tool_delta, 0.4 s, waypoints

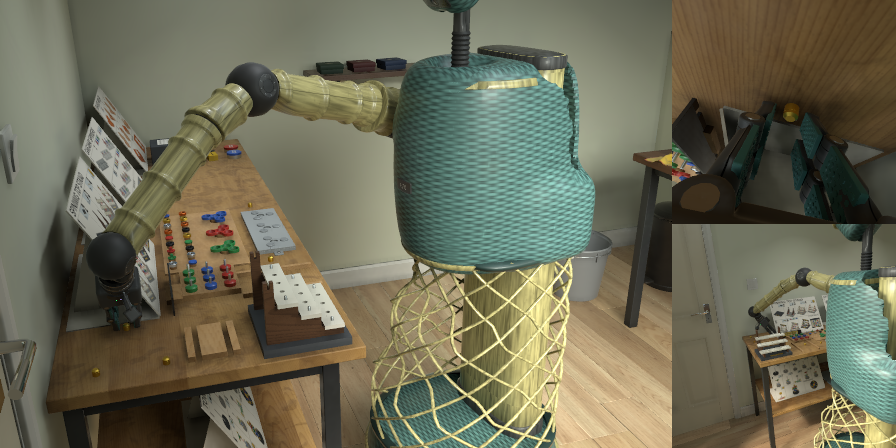R -457 682 1274, -16 82 55, -96 0 -27, 28. Base. Camera 711, -1 36 93, 100 3 0

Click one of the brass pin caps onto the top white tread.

R499501500500500500472 B500500499
